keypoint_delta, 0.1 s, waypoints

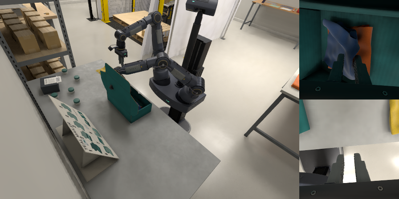R -161 704 1138, 0 100 0, -66 0 75, 18. L -73 827 827, 37 84 -40, -57 54 62, 18. Base. Camera 885, 7 69 72, 99 -10 0

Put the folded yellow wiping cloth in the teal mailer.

R501500500500499499500499499 L495475512 B500499500
